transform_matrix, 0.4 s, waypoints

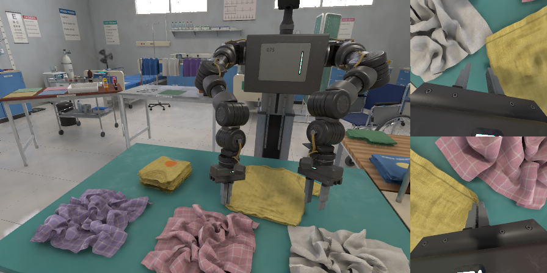R 687 -153 798, 23 0 -97, 66 -74 16, 2. L 686 113 846, 21 0 -98, -73 -67 -15, 36. Base. Camera 1306 -47 1277, -89 -25 -37, -27 96 0
right matrix: 0.720 0.656 0.228 0.687 0.674 -0.738 -0.004 -0.153 0.166 0.156 -0.974 0.798; gripper: 0.002
left matrix: 0.653 -0.728 0.209 0.686 -0.744 -0.668 -0.002 0.113 0.141 -0.154 -0.978 0.846; gripper: 0.036
base: 0.000 0.000 0.000

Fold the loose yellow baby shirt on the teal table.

right matrix: 0.721 0.655 0.228 0.687 0.673 -0.740 -0.004 -0.153 0.166 0.157 -0.974 0.798; gripper: 0.000
left matrix: 0.528 -0.829 0.183 0.665 -0.844 -0.537 0.002 0.101 0.097 -0.155 -0.983 0.859
base: 0.000 0.000 -0.001
